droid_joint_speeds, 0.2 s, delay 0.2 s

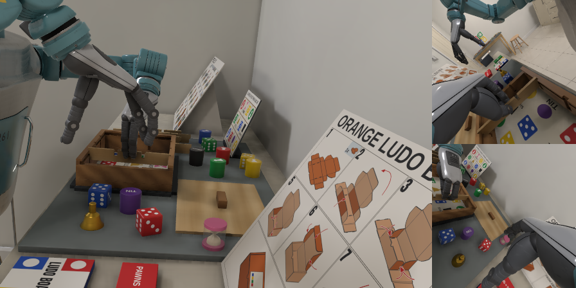R joints 104 84 -50 128 96 -85 26, 455 -322 184, 0 0 -100, 94 34 0, 96, tips 15 -12 123, 21 106 124, 4 106 125. L joints 107 23 -81 105 101 -58 -12, 457 -59 81, -4 -9 -100, 5 99 -9, 1, tips 16 -40 124, 21 -56 126, 5 -56 125. Torso joints 128. Base. Camera 557 -915 347, 10 96 -26, 99 -8 10

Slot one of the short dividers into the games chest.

[0.00, 0.00, 0.00, 0.00, 0.00, 0.00, 0.00, 0.00, 0.000, 0.000, 0.000, 0.000, 0.000, 0.000, 0.000, 0.000, 0.000, -0.02, 0.02, -0.01, 0.01, -0.01, 0.01, -0.01, 1.00, 0.000, 0.000, 0.000, 0.000, 0.000, 0.000, 0.000, 0.000, 0.000, 0.000, 0.000, 0.000, 0.00]
